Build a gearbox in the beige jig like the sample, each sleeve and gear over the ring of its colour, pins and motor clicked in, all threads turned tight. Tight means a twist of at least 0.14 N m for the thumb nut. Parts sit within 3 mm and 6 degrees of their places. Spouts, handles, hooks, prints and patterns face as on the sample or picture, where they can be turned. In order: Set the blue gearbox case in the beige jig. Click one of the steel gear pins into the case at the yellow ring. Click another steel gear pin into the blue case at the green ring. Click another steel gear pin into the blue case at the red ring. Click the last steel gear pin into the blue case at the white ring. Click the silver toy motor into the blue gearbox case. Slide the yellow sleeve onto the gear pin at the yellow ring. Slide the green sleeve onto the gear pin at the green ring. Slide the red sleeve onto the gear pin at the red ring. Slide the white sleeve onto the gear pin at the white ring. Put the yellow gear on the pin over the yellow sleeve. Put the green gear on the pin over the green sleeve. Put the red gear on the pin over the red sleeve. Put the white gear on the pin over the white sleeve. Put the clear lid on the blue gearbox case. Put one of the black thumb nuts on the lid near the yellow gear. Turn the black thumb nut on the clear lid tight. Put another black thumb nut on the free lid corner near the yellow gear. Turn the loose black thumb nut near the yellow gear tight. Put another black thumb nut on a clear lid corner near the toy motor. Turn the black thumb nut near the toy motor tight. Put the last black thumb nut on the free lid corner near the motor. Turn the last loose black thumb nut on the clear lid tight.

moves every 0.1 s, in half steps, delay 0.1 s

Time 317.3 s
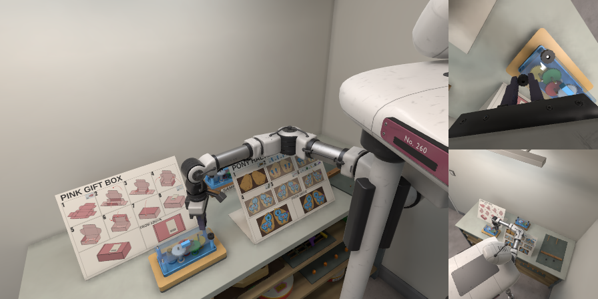C527 R468661416501600499469499405021e550601452

R500500500500614500500
R500500500500614500500
R500500500500614500500
R500500500500616500500
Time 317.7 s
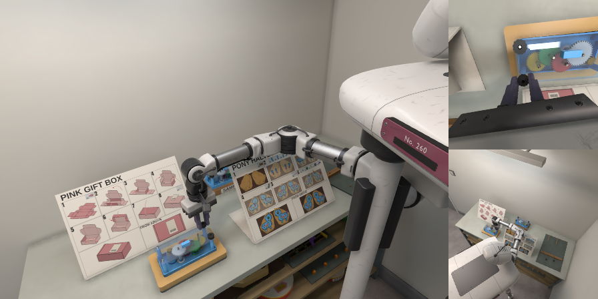C527 R468661416501600499409500458021e550600452

R500500500500616500500
R500502500500614500500
R500502500500614500500e501506502
R500502500500614500500
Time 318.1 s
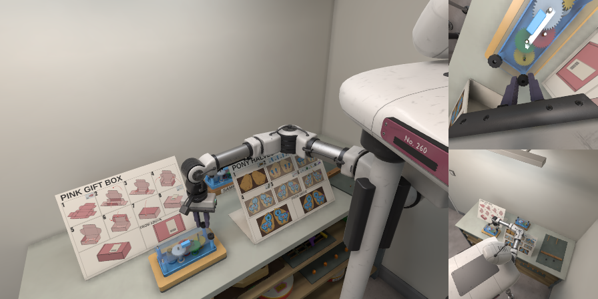C527 R468661416501600499407501538021e550600452

R500502500500616500500
R500502500500616500500
R500502500500614500500
R500502500500614500500
